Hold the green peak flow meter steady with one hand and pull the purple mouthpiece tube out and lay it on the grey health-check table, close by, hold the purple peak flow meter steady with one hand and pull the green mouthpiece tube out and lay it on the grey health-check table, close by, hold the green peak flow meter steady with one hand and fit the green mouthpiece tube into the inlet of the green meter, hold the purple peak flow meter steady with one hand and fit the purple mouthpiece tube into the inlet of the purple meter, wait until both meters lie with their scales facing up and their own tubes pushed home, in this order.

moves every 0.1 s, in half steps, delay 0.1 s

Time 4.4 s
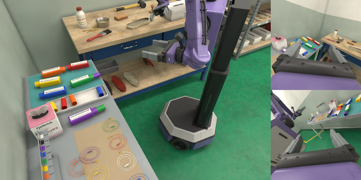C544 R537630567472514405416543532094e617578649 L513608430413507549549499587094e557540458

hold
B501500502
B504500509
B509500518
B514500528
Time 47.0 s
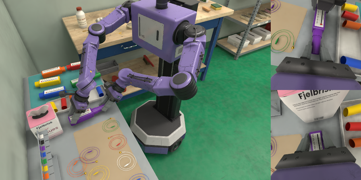C544 R416688395453584473450500587044e445619491 L451691415436568463450500587028e546625385

hold
L492500497
L486500493
L481500490
L478500487
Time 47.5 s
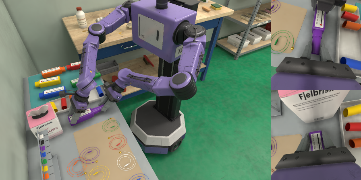C544 R415688395453584473450500587044e445619491 L449691415436568463450500587028e545625385

L478500487
R506500500502500499500 L481500487
L484500487
L491500492
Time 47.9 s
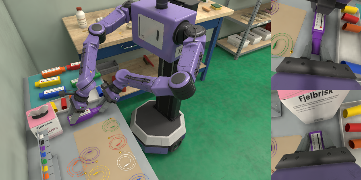C544 R415688395452583473451500587044e446619490 L447691413436568464450500587028e545625386

R510502502 L499500498
L508500503
L510500505
L510500505
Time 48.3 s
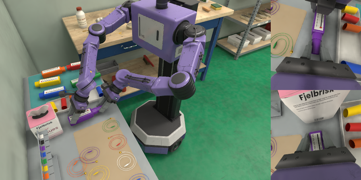C544 R416688395453584473450500587044e446619490 L448691414436568463450500587028e545625385

R501500502
hold
L503500503
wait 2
R497498500500500500530 L503500503500500500531
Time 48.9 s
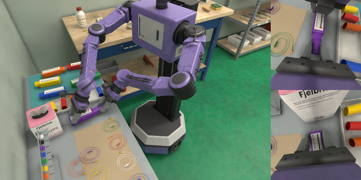C544 R416688395453584473450500587044e445619491 L449691414436568463450500587028e545625385

hold
hold
hold
R500494500 L504494502
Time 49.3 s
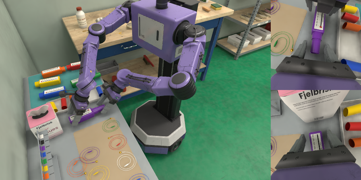C544 R416688395453584473450500587074e445619491 L449691414436568463450500587059e545625385

R500482500 L510486505
R501460502 L519470510
R504438502 L527454516
R507416505 L538436523
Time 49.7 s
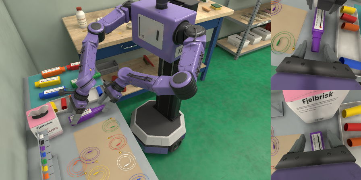C544 R416681395453584473450500587074e444616491 L452686416436568463450500587059e547623384

R510396505 L549422529e525464486
R515390508 L552416529
R516396510 L548420528
R516416510 L538434523
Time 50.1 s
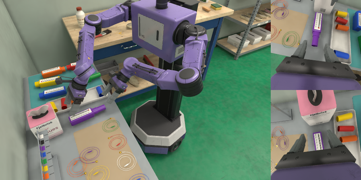C544 R418665396453584473450500587074e441605494 L460673421436567463450500587059e551616382

R513436509 L530450516
R508458506 L519466510
R505478503 L510482505
hold
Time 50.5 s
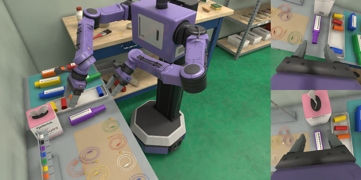C544 R420656397453584473450500587074e440600495 L464666423436568463450500587059e553612381

hold
hold
hold
hold
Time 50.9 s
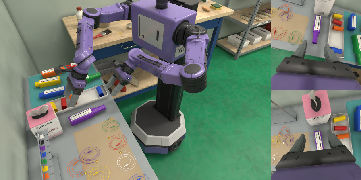C544 R420656397453584473450500587074e440599495 L464666423436568463450500587059e553612381

hold
hold
hold
hold
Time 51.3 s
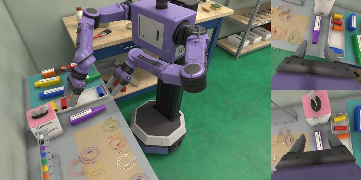C544 R420656397453584473450500587074e440599495 L464666423436568463450500587059e553612381

hold
hold
hold
hold
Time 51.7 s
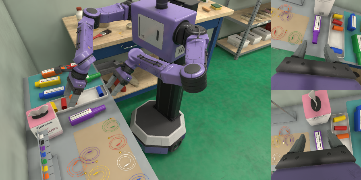C544 R420656397453584473450500587074e440599495 L464666423436568463450500587059e553612381

hold
hold
hold
hold
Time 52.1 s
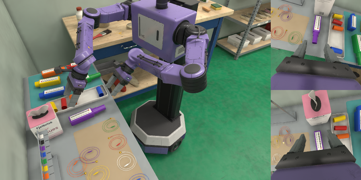C544 R420656397453584473450500587074e440599495 L464666423436568463450500587059e553612381

done
